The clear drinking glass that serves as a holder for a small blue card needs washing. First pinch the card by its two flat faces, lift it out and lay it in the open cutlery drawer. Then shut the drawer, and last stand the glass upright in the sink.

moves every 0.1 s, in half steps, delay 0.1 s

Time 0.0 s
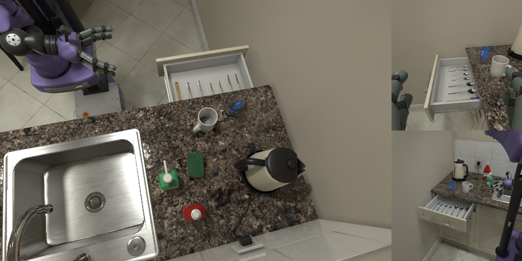C572 R438666369593532517517503401126t518426647i518574647m482574647r482426647e333609416

hold
R510498496500502500500t500505500i500495500m500495500r500505500
R528498489499504501500
R552498479500508503500t500504500i500496500m500496500r500504500
R572496470500512503500t500503500i500496500m500496500r500504500
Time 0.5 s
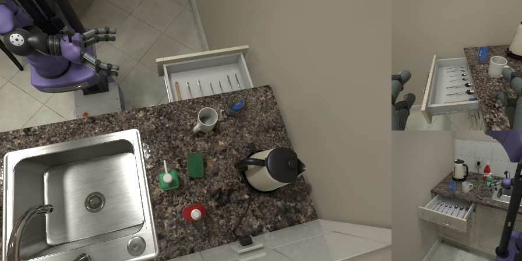C572 R445666366593533513513503401121t518431647i518568647m482568647r482431647e337608413

R588496466499514504500t500503500
R597498464499516504500i500499500m500499500r500501500
R600500467499518504500t500507502i500489502m500489502r500511502
R600502470500518506500t500501500i500499500m500499500r500501500
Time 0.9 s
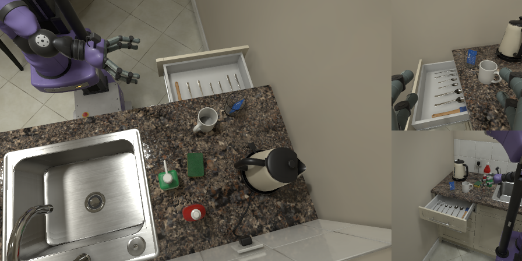C572 R465666358593537503502502400112t518436647i518564648m482564648r482436648e348607403

R603506473500516506500t500504501i500492501m500492501r500508501
R605510474499518504500t500497499i500505499m500505499r500495499
R603512479499518504500t500498499i500504499m500504499r500496499
R602514483499518504500
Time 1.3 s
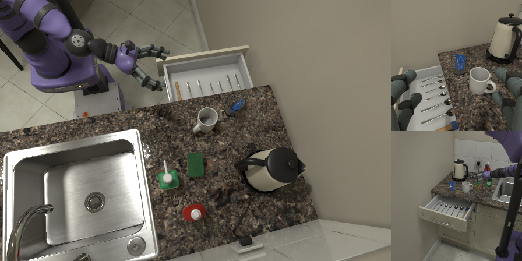C572 R488668352591541491489502401111t518436647i518563648m482563648r482437648e364609393

R605520486500518506500i500502499m500502499r500498499
R605524488500518506500
R603526490499518504500
R603530493500518506500e588548460
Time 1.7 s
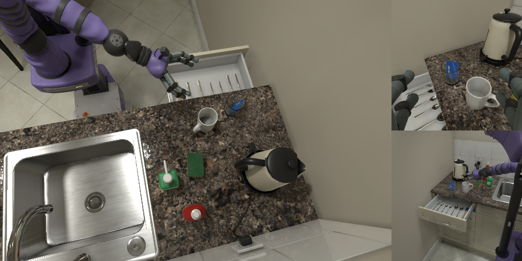C572 R511674348587545479476501403114t518435647i518565647m482565647r482435647e382616385

R603534495500520506500e588556455
R599538491500520506500e592564470
R599540500500520506500
R598546504501520504500
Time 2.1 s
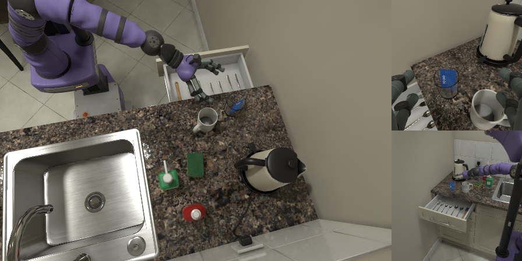C572 R533683347581549467462501408114t518435647i518565647m482565647r482435647e403630377

R591550503501520504500
R581550504501518504500
R564542504500514503500
R542528503499510501500
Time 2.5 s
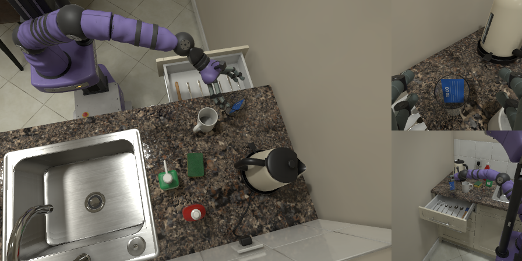C572 R550694347574553458450501413114t518435647i518565647m482565647r482435647e421651378

R524514501499506501500
hold
hold
hold
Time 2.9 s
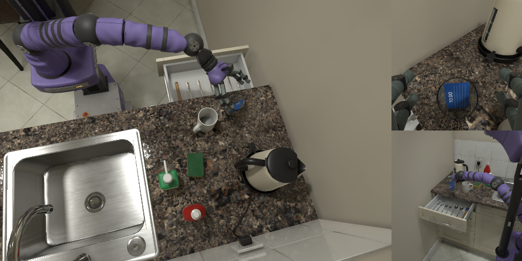C572 R553696347572553456448500415114t518435647i518565647m482565647r482435647e425656380

R500502500t500501500
R500516500t500506500i500495500m500495500r500505500
R500534500
R503554497i500495500m500495500r500505500
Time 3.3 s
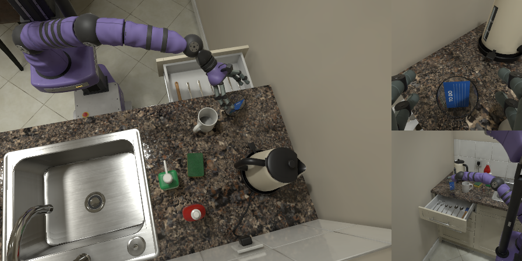C572 R553700347572553456448500415105t518440647i518561647m482561647r482439647e426657380

R506564497i500496500m500496500r500504500
R507562496t500501500
R506554497t500502500
R506544497t500504501i500491501m500491501r500509501
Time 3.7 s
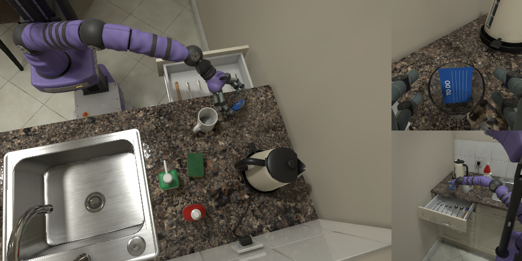C572 R555713346572553456448500415100t518442647i518558647m482558647r482442647e428662380

R504532499t500500499i500499500m500499500r500501500
R503516500t500504500i500493500m500493500r500507500
R500504500t500499499i500504499m500504499r500496499
Rt500499500
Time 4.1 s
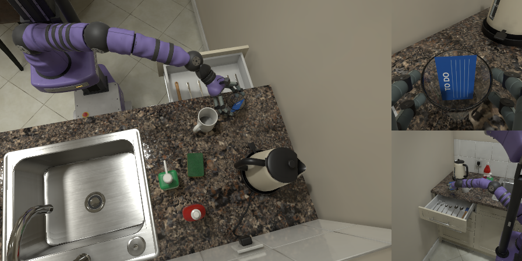C572 R555718346572553456448500415091t518445647i518552647m482552647r482448647e430665380

hold
Ri500502500m500502500r500498500
hold
Rt500507500i500494500m500494500r500506500
Ri500494500m500494500r500506500
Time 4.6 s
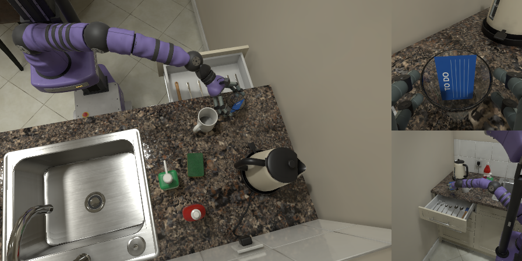C572 R555718346572553456448500415095t518445647i518556646m482556646r482444646e429664380

Rt500505500i500494500m500494500r500506500
Rt500501500i500494500m500494500r500506500
Ri500494500m500494500r500506500
Rt500501500i500494500m500494500r500506500
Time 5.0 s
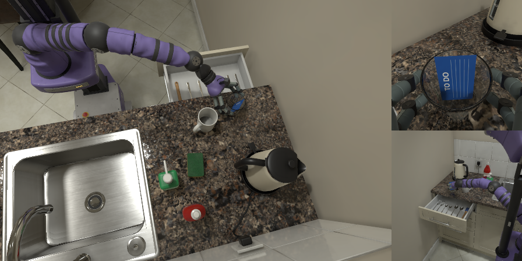C572 R555718346572553456448500415083t518449647i518548646m482548646r482452646e429664380

Rt500503500i500494500m500494500r500506500
Rt500504500i500495500m500495500r500505500
Rt500504500i500499500m500495500r500505500
Rt500504500m500495500r500505500
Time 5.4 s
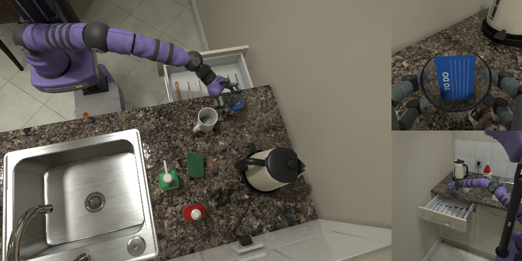C572 R555718346572553456448500415074t518454646i518544646m482542646r482458646e429664380

Rt500504500m500499500r500500501
Rt500505500r500499500
Rt500501500i500498500m500498500r500502500
Rt500509499i500484499m500484498r500516498
Rt500519497i500471495m500471494r500529494
Rt500525495i500463491m500463490r500536490
R500494500m500465491r500535491
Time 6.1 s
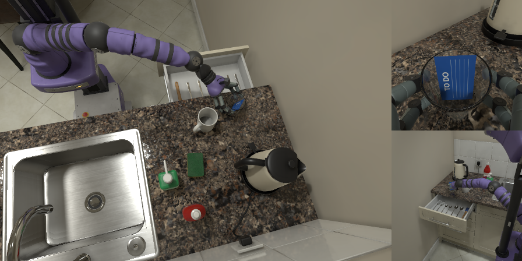C572 R555718346572553456448500415068t518458646i518542646m482540646r482460646e429665380

R500486500i500465492m500465491
R500474500
R497464500
R497464500
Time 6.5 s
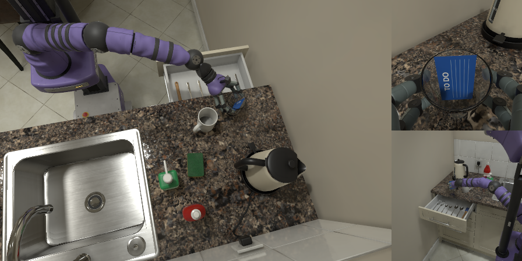C572 R555713346572553456448500415068t519458646i518542646m482540646r482460646e429663380

R499468501
R500476500
hold
hold
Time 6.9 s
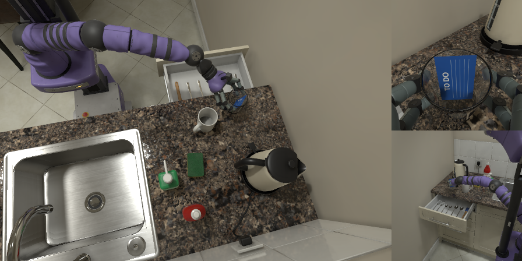C572 R555709346572553456448500415068t519458646i518542646m482540646r482460646e428662379

hold
hold
R487498510500502500500
R473496518500504500500e486460523
R459494530500506500500e479446533
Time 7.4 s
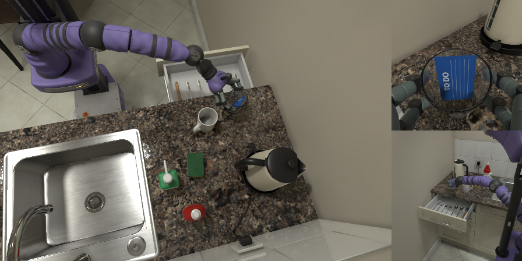C572 R554709347572553455447500415068t519458646i518542646m482540646r482460646e427658382

R448494535500510500500e473438535
R435496537500514500500
R425494538500516500500
R421496531500518500500
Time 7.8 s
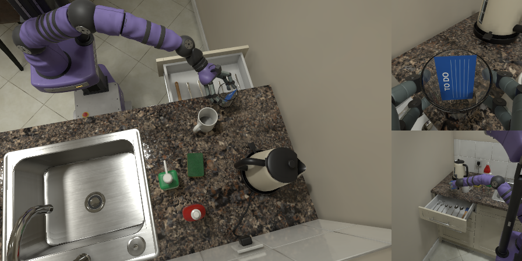C572 R541708355568553449440500420068t519458646i518542646m482540646r482460646e420644390

R418496520500522500500
R418498509500526500500
R419498502500530500500
R422498493500530503500
